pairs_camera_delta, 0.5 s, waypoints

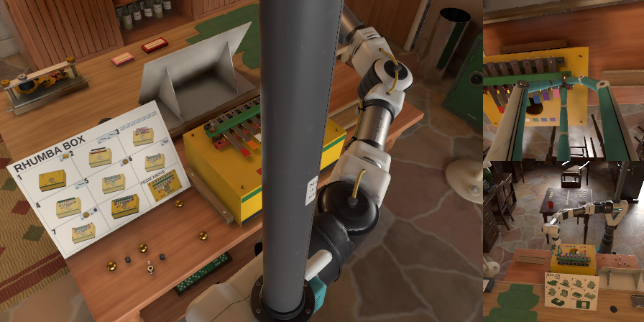R 137 -255 1236, -5 69 72, 100 1 6, 9, tips 0 -9 199, 10 6 199, -10 7 199. Base. Camera 1759, 0 -66 -76

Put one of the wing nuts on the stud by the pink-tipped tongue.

position x=+0 y=+1 z=+2 rotation rx=+0.3 ry=+0.1 rz=+0.1 grip=-2 thumb thumb_x=+0 thumb_y=+14 thumb_z=-5 index index_x=-22 index_y=-11 index_z=-10 middle middle_x=+21 middle_y=-11 middle_z=-9 | base forward=+0 left=+0 turn_left=+0.0
